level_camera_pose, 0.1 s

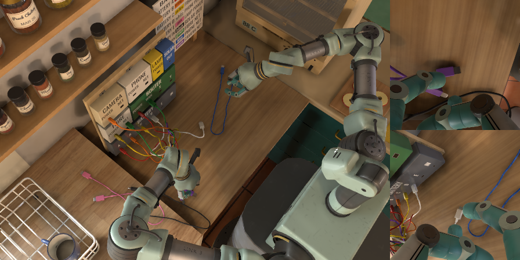R 144 1144 757, -62 77 16, 74 64 -19, 28, tips 0 29 102, 17 9 147, -16 9 147. L 18 1261 414, 21 98 0, 98 -21 2, 30, tips 0 -28 102, 18 -10 147, -18 -10 147. Base. Camera 1333, 2 89 45, 100 -2 0
R536786439438577516574564481028t500500500i500500500m500500500 L505815353521598500598479502030t500500500i500500500m500500500 B500500500

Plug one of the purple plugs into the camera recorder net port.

L503821353521598500598479504030
